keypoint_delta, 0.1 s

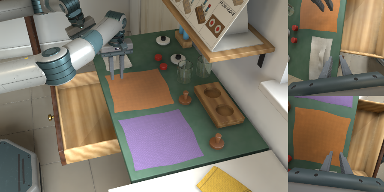R -105 864 1117, -2 100 -1, -96 -2 -28, 29. L -226 871 1295, 31 95 -2, -82 25 -52, 29. Base. Camera 1720, 1 66 75, 100 -1 0

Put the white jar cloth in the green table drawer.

R489505545 L526499550467502502473512494 B500500500
